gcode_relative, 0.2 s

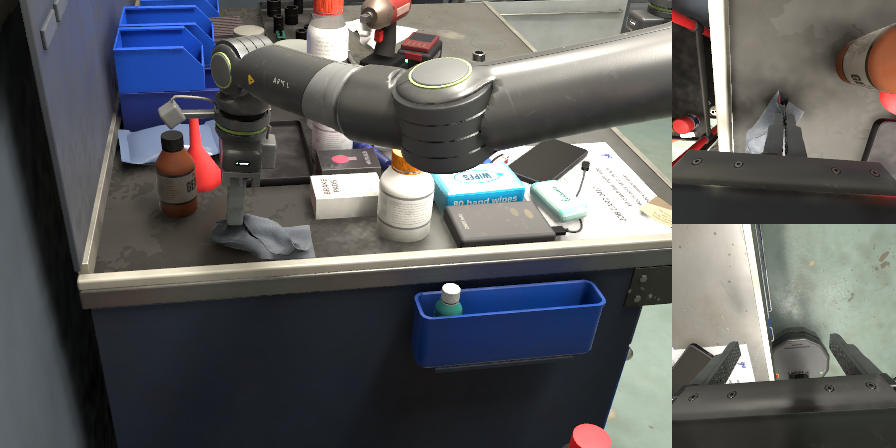R 596 66 992, 0 0 -100, 0 -100 0, 110. L 338 782 943, 0 11 -99, 100 0 0, 3. Camera -534 794 1496, 82 -14 -55, -15 -99 3

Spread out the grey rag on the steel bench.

T2 G91 G1 X-3.8 Y3.8 Z-14.4 A0.0 B0.0 C0.0 S3.7
